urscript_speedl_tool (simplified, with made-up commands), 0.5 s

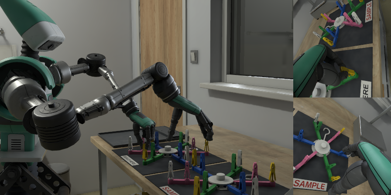R 122 254 1023, 0 100 0, 99 0 15, 96, tips 15 -12 123, 21 106 124, 4 106 125, -13 107 122, -28 104 102. L -14 360 1317, 5 100 -1, -83 5 56, 0, tips 15 -37 124, 16 -57 125, 7 -45 63, -10 -43 56, -22 -41 51. Base. Camera 441, 0 13 99, 100 2 0

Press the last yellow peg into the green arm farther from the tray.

right: speedl(in_tool([0.000, 0.000, 0.000, 0.00, 0.00, 0.00]), a=5)
right: rq_move(0)
right: set_thumb([0.000, 0.000, 0.000])
right: set_index([0.000, 0.000, 0.000])
right: set_middle([0.000, 0.000, 0.000])
right: set_ring([0.000, 0.000, 0.000])
right: set_little([0.000, 0.000, 0.000])
left: speedl(in_tool([0.001, 0.000, 0.003, 0.00, 0.00, 0.00]), a=5)
left: rq_move(255)
left: set_thumb([0.000, 0.000, 0.000])
left: set_index([0.000, 0.000, 0.000])
left: set_middle([0.000, 0.000, 0.000])
left: set_ring([0.000, 0.000, 0.000])
left: set_little([0.000, 0.000, 0.000])
set_base([0.000, 0.000, 0.000])
